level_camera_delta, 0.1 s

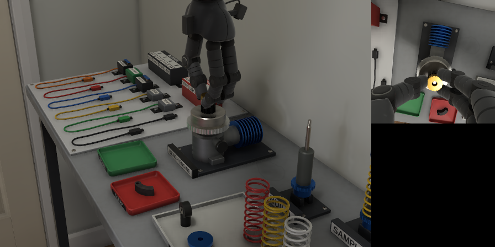R 37 389 910, 1 100 1, 55 0 -84, 14, tips 0 -19 177, 15 16 178, -15 18 178. Camera 529, 0 45 90, 100 1 0

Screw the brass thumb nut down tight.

R500500500500553500486t500513495i500492497m500491497
